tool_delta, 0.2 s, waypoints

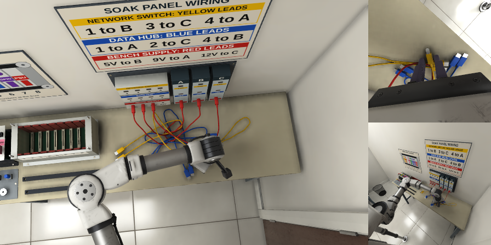R 81 1162 163, 0 100 0, -58 0 -82, 23. Base. Camera 1189, 0 97 25, 100 0 0

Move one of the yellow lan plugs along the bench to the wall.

R500500512500500500500 B500500500
